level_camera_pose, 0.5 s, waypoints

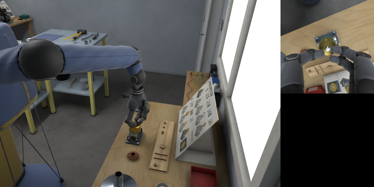R -1 705 930, 1 100 0, 59 -1 81, 14, tips 0 -19 159, 15 18 160, -15 17 159. Base. Camera 810, 1 50 87, 100 -2 0
R500676482501600500559499581014t500500500i500500500m500500500 B500500500

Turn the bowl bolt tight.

R500676484500600500471500596015t500501500m500501500
